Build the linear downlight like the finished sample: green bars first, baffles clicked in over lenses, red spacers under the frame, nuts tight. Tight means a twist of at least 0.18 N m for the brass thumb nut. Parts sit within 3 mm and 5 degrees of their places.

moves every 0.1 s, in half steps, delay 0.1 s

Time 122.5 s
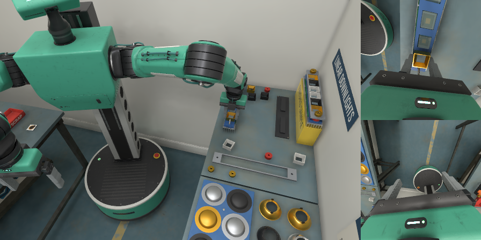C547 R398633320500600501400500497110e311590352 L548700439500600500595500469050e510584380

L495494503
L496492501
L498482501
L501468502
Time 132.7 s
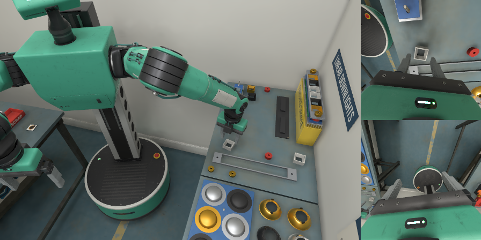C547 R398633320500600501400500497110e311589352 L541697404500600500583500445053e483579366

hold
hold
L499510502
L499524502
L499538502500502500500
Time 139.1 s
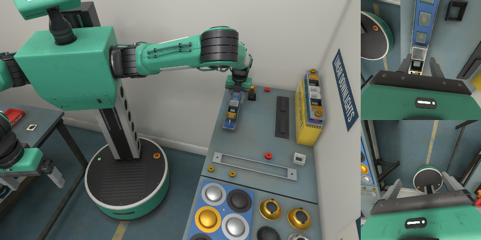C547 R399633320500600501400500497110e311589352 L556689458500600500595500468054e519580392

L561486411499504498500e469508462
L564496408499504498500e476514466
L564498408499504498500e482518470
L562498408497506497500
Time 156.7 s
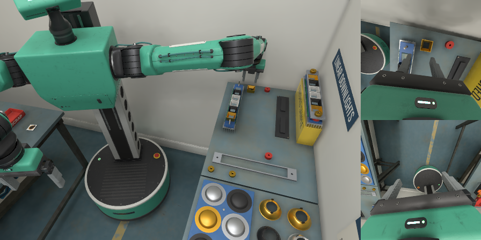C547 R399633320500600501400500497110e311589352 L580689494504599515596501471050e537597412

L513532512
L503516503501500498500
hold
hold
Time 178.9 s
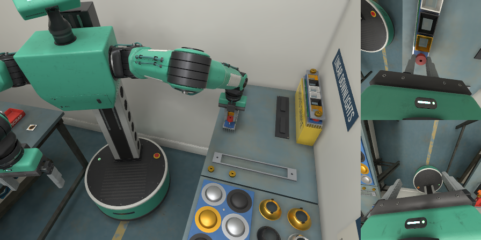C547 R398633320500600501400500497110e311589352 L545693431500600500595500468028e499583372

L499526502
L498520501
L498512501
hold
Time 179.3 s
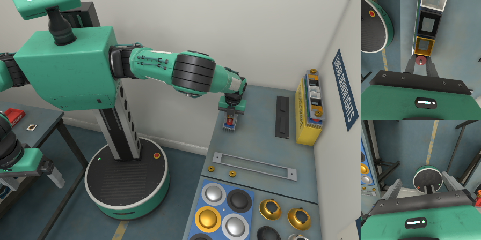C547 R399633320500600501400500497110e311589352 L545698431500600500595500468028e502586372

L498500501
hold
hold
L499498502500500500511
hold
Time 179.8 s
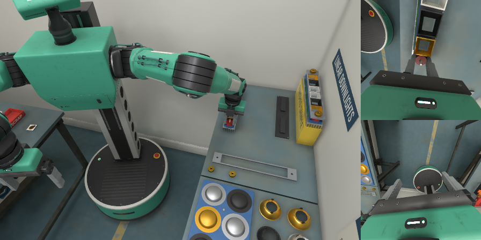C547 R398633320500600501400500497110e311589352 L545700431500600500595500468028e502587372

hold
hold
L498490501
L498474501
L501460488498512499500
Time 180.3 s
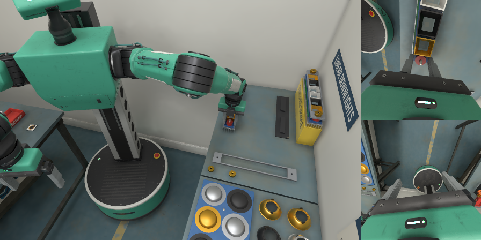C547 R399633320500600501400500497110e311589352 L545699431500600500595500468039e502587372

L509454467498532499500
L516462446500550500526e455478483
L519480435501560498500e461486484
L521494429501564498500e467494484
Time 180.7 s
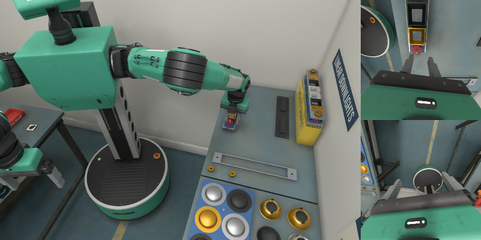C547 R398633320500600501400500497110e311589352 L546692426500600499589500454039e495582370

L521498429500566500500e473498486
L521498429500566500500e477500487
L521498429498564499500e480500490
L521496429498564499500e482502491
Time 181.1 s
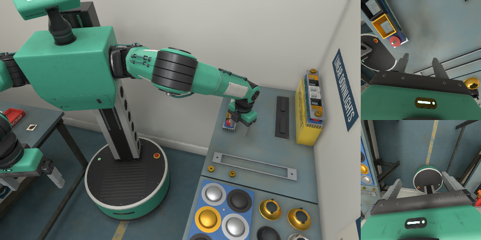C547 R399633320500600501400500497110e311589352 L552691409500600500554500416065e489581368

L521496429500564500500e486502492
L521498427501564498500
L521500427499566498500
L521510429498562499500
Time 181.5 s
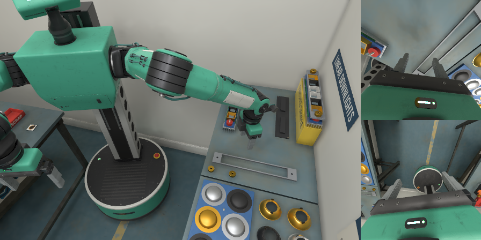C547 R398632320500600501400500497110e311589352 L556691394500600500510500401065e486581366

L521528429500554500500e510526493
L517540442500538500500
L511538463498520499500
L504526487
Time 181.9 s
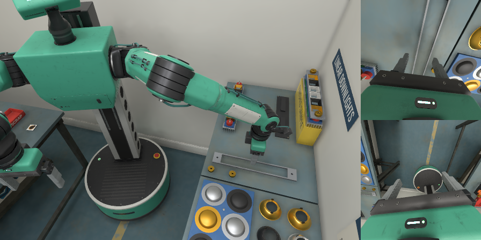C547 R398633320500600501400500497110e311589352 L561696379500600500472500404065e488585365

L499510496
hold
hold
hold
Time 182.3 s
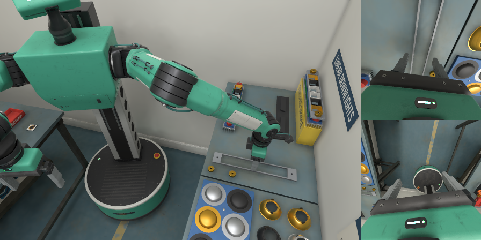C547 R398633320500600501400500497110e311589352 L562700377500600500469500405065e489588364

hold
L499506504
L497516503
L498528501
L498534499
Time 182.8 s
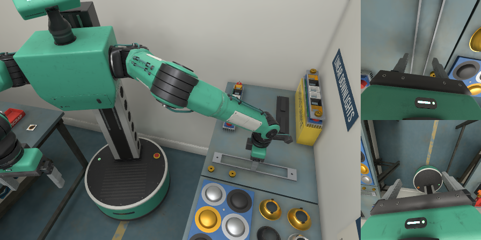C547 R398633320500600501400500497110e311589352 L561702377500600500469500405065e489589364

L499528502
L499516502
L498506501
hold
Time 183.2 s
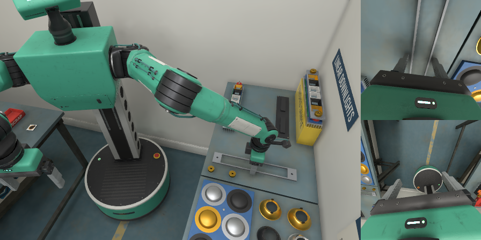C547 R399633320500600501400500497110e311589352 L562708377500600500469500405065e491593363

hold
hold
L498496501500502500482
hold
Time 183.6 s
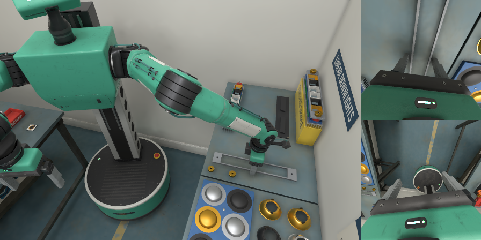C547 R398633320500600501400500497110e311589352 L562708377500600500469500405063e491593363

hold
hold
L499490502
L499478502e496492501
L498454506500498500500e487476502
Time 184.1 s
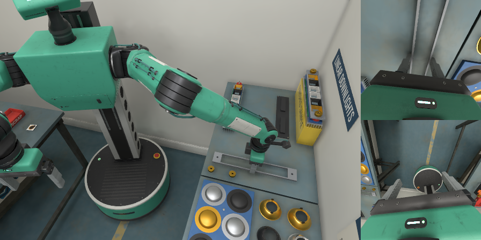C547 R399633320500600501400500497110e311589352 L562707377500600500469500405051e491593363

L497428512500494500500e478462504
L496414528501486498500e477454508
L495418553500474500500e482456511
L494438577500462500500e496468513
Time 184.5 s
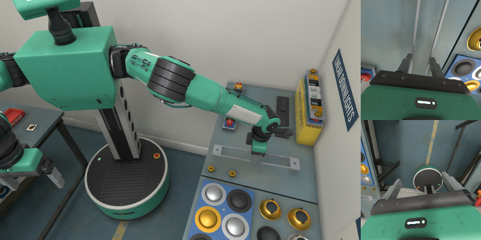C547 R398633320500600501400500497110e311589352 L561693381500600500476500403051e488585365

L495468596500452500500e514484517
L494490607502448501500e527494516
L494498608502446501500e534500518
L494498608500446500500
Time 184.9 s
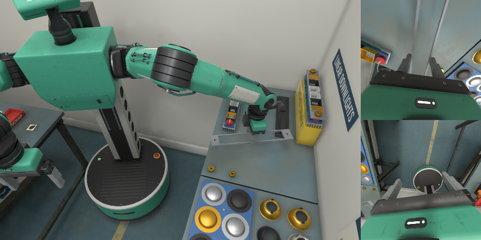C547 R399632320500600501400500497110e311589352 L560687400500600500510500401051e490579369

L492498608500446500500
L491496610500446500500
L494496608500446500500e546508528
L494498608500446500500e551508533
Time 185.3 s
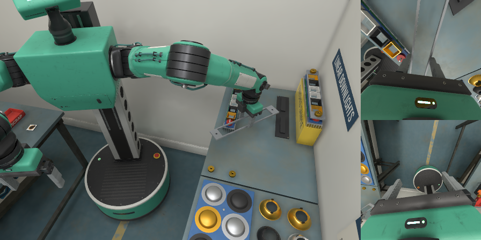C547 R398633320500600501400500497110e311589352 L559687423500600500548500412051e498580373

L494498608500446500500e553512534
L494496608500446500500e554516536
L492496608500446500500e555518541
L493500604502448501500e554520543
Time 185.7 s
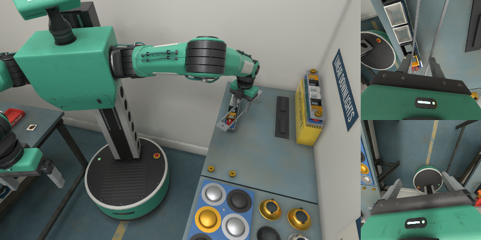C547 R399633320500600501400500497110e311589352 L558687445500600499578500438051e510581382

L494502600502452501500
L495504582500462500500
L495508555501476498500
L496506528501488498500
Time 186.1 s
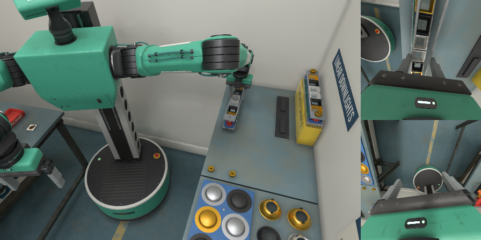C547 R399633320500600501400500497110e311589352 L557689463500600499594500465051e521586391

L497502512
hold
hold
hold
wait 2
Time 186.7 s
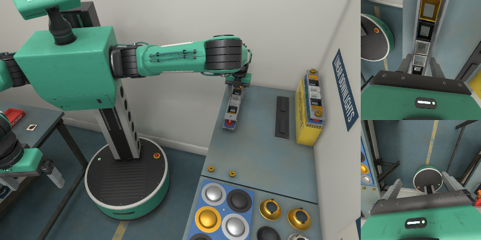C547 R399633320500600501400500497110e311589352 L557690466500600500595500468051e523587393

hold
L498502501
L496508501502500501500
L498512501
L498510501
L498510501
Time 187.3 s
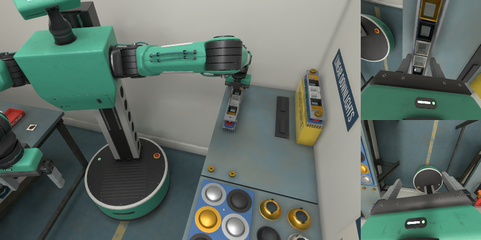C547 R399633320500600501400500497110e311589352 L556691465500600501595500468051e524588393

L498506501
L498502501
hold
hold
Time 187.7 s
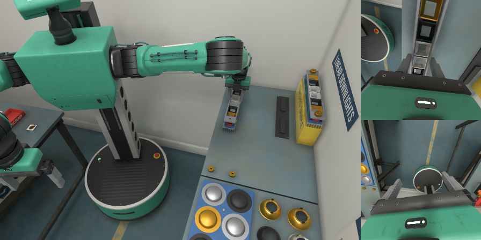C547 R399633320500600501400500497110e311589352 L556693465500600501595500468051e524588394

hold
L499502502
L499506502
L499508502
L499508502
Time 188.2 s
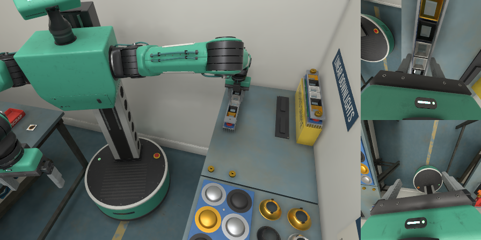C547 R398633320500600501400500497110e311589352 L556694465500600501595500468051e525589394

L498508501
L498506501
hold
hold
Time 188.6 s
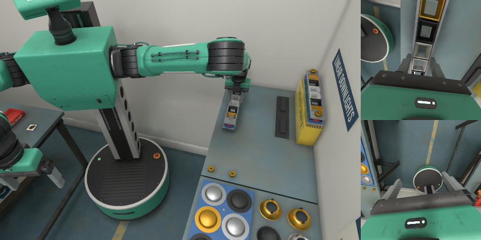C547 R399633320500600501400500497110e311589352 L556696465500600501595500468051e525589395

hold
L496498499
L496498493
L494498486
L490498476
L487498471
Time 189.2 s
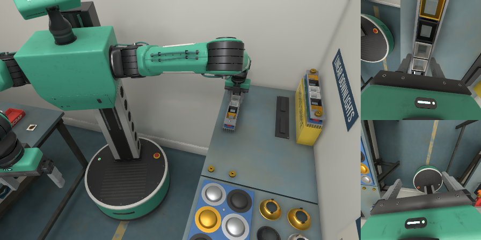C547 R399633320500600501400500497110e311589352 L556696464500600501595500468052e525589394

L489498474
L491498481
L493498488
hold
